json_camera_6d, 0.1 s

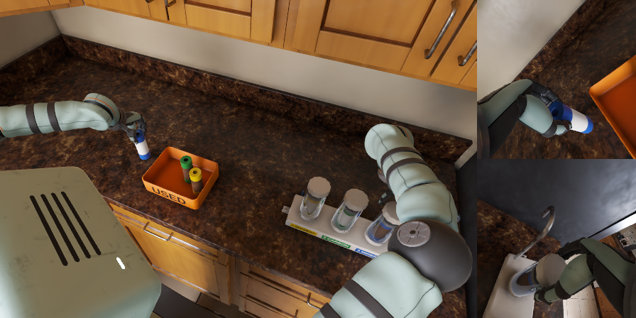R 386 132 685, -2 64 77, 62 61 -50, 64, tips 13 1 104, 18 77 105, 4 77 105. L -311 -71 875, -1 64 77, -23 75 -62, 26, tips 12 -18 104, 18 -57 105, 3 -58 105. Base. Camera 777, 1 -64 -77
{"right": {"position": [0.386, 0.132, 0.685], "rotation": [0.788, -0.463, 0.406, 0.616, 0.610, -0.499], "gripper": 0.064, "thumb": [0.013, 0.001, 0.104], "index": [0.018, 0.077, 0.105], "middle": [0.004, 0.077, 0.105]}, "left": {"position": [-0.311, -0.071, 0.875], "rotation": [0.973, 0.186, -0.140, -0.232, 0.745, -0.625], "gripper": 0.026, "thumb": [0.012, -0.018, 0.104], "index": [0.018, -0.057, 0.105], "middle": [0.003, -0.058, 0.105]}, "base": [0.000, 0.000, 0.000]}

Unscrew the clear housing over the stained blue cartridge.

{"right": {"position": [0.387, 0.129, 0.684], "rotation": [0.818, -0.437, 0.373, 0.575, 0.628, -0.525], "gripper": 0.063, "thumb": [0.013, 0.001, 0.105], "index": [0.018, 0.078, 0.105], "middle": [0.004, 0.077, 0.105]}, "left": {"position": [-0.273, -0.090, 0.855], "rotation": [0.953, 0.236, -0.188, -0.302, 0.730, -0.613], "gripper": 0.012, "thumb": [0.015, -0.044, 0.096], "index": [0.017, -0.041, 0.100], "middle": [0.004, -0.048, 0.102]}, "base": [0.000, 0.000, 0.000]}
